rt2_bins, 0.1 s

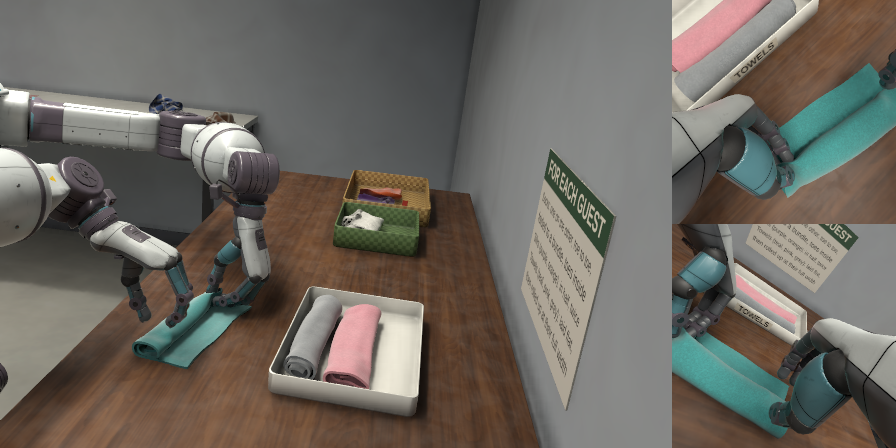R 707 -146 876, 16 -3 -99, 98 -9 16, 36, tips 21 29 153, 30 86 155, 6 86 155. L 754 31 836, -59 1 -80, -77 27 57, 4, tips 22 -46 152, 30 -70 153, 6 -70 154. Base. Camera 1093 -1069 1402, -10 94 -33, 99 14 9

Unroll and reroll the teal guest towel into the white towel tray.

0 121 129 126 128 124 128 175 128 128 128 128 128 128 128 128 128 128 128 128 128 128 128 255 128 128 128 128 128 128 128 128 128 128 128 128
